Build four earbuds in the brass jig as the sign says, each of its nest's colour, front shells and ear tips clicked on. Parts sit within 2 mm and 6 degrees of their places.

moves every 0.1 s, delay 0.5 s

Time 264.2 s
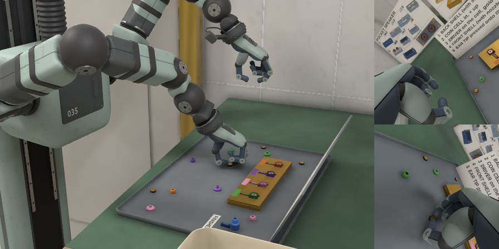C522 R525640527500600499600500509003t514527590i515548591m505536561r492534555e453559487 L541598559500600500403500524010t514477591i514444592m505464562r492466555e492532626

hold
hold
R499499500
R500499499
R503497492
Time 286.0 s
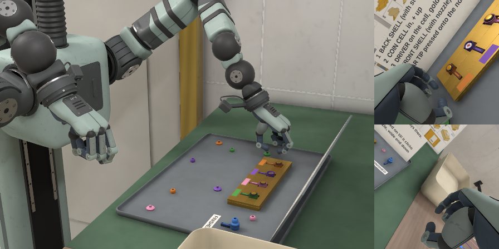C522 R461598445500600500583500444010t514523590i514556592m506536562r492534555e375555458 L551633535501600500414501551010t514477590i514445592m506464562r492466555e513548605

hold
L500502501t500499500i500502500
L500505502
L500505501t500498499i500502499m500500499r500500499
L499503501t500498500i500501500m500500501r500500501
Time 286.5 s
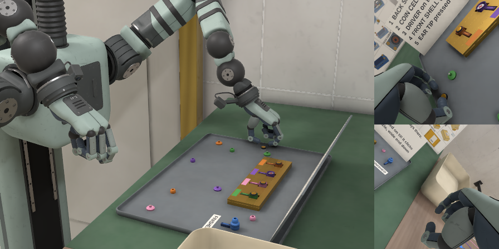C522 R461598445500600500583500444010t514523590i514556592m506536562r492534555e375555458 L549636551501600499409502542010t514477590i514445592m506464562r492466555e513548617

L499502501i500502499m499500500r500500499
Lt500500501i500501500m500500501r500500501
Lt500500499i500501500
Lt500499500i500502500m500500499r500500499
Lt500498500m500499500r501500500
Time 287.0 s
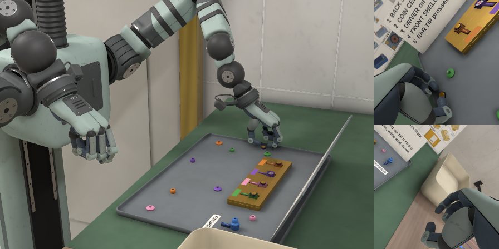C522 R461598445500600500583500444010t514523590i514556592m506536562r492534555e375555459 L549638552501600499409501542008t514476590i515446592m506464562r492466555e513549616

Lt500496500i500505500r500500501
Lt500496500m500500501r500500501
Li501505500
Lt500501500i500501500
Lt500500499i500502499m500500499r500500498
L500499500m500500498
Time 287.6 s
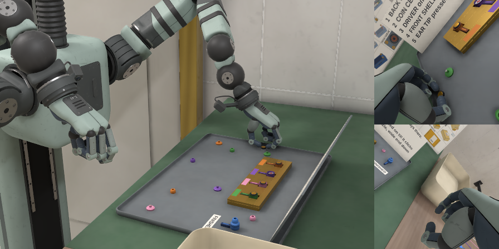C522 R461598445500600500583500444010t514523590i514556592m506536562r492534555e375555459 L549639552501600499409501542005t515474590i515449591m505463562r492466555e513549616

L500497500t500498499i500503499m500500497r500500497
L499494501
L499491501m500500498
Lr500499499
hold
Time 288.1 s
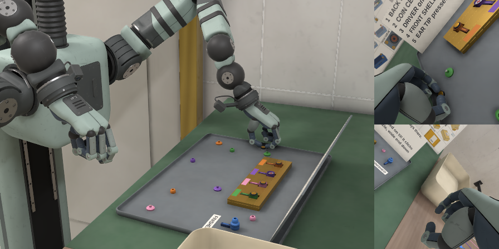C522 R461598445500600500583500444010t514523590i514556592m506536562r492534555e375555459 L549639552501600499409501542002t514473590i515452592m505464562r492466555e513549616

hold
hold
hold
L499497490500501500500
L498494477500503500500
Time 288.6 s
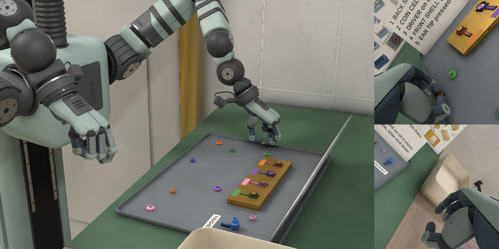C522 R461598445500600500583500444010t514523590i514556592m506536562r492534555e375555459 L549636552501600499409501542002t514473590i515452592m506463559r492465552e512548617

R499500500 L497492462500504500500
L497492453500505500500
L496493449500506500500e500503459
L496495449500506500500
L497497453500506500500
L497499457499506500500
L497500466499504500500
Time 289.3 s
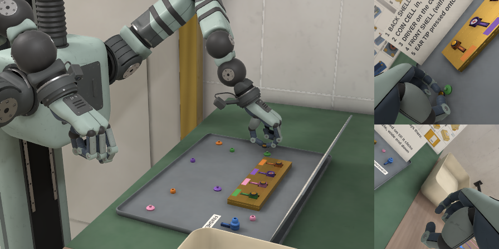C522 R461598445500600500583500444010t514523590i514556592m506536562r492534555e375555458 L548634542501600500411501545002t514473590i515452592m506463559r492465552e512547608

L498500477500503499500
L499499489
L500499498499500500500
hold
hold
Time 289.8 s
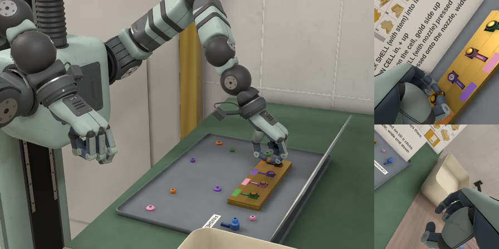C522 R460598445500600500583500444010t514523590i514556592m506536562r492534555e375555459 L546632515500600500417500555002t514473590i515452592m506463559r492465552e511549587

hold
hold
hold
L500499502
hold
